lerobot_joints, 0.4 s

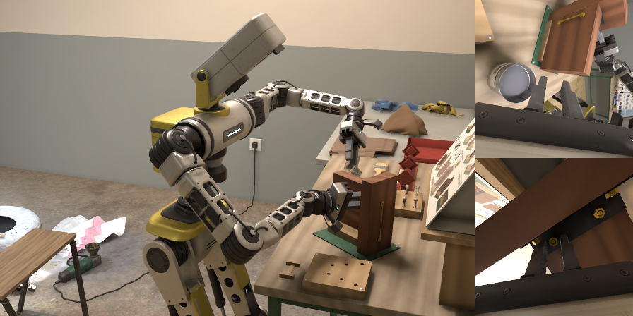R joints 49 11 -84 99 -26 -36 7, 455 181 970, 65 75 -10, -31 15 -94, 22. L joints 98 102 -104 97 138 -78 -24, 336 405 1007, 21 -74 -64, -29 -67 68, 24. Torso joints 426. Base. Camera 880 -1400 1667, -45 83 -33, 88 47 0
{"right_j1.pos": 49.3, "right_j2.pos": 11.3, "right_j3.pos": -84.0, "right_j4.pos": 98.8, "right_j5.pos": -26.3, "right_j6.pos": -36.1, "right_j7.pos": 6.9, "right_grip.pos": 20, "left_j1.pos": 98.2, "left_j2.pos": 101.9, "left_j3.pos": -103.9, "left_j4.pos": 97.1, "left_j5.pos": 138.2, "left_j6.pos": -77.8, "left_j7.pos": -24.3, "left_grip.pos": 22, "t1.pos": 426.2, "forward.pos": 0.0, "left.pos": 0.0, "turn_left.pos": 0.0}

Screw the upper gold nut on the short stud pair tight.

{"right_j1.pos": 50.1, "right_j2.pos": 10.2, "right_j3.pos": -91.2, "right_j4.pos": 92.4, "right_j5.pos": -56.1, "right_j6.pos": -37.3, "right_j7.pos": -2.2, "right_grip.pos": 24, "left_j1.pos": 98.1, "left_j2.pos": 101.8, "left_j3.pos": -104.1, "left_j4.pos": 96.9, "left_j5.pos": 138.3, "left_j6.pos": -77.7, "left_j7.pos": -24.7, "left_grip.pos": 22, "t1.pos": 427.4, "forward.pos": 0.0, "left.pos": 0.0, "turn_left.pos": 0.0}
